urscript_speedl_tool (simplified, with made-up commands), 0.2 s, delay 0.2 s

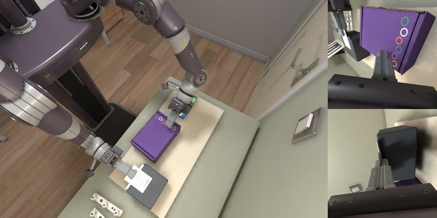R -137 664 61, 81 21 -54, -17 98 12, 3. L 5 650 257, -45 70 -55, 45 71 54, 0. Base. Camera 777, -2 89 45, 100 3 0

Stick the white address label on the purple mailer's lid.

right: speedl(in_tool([-0.206, -0.007, -0.049, -0.33, 0.06, 0.02]), a=5)
right: rq_move(255)
left: speedl(in_tool([0.000, 0.000, 0.000, 0.00, 0.00, 0.00]), a=5)
left: rq_move(255)
set_base([0.000, 0.000, 0.00])
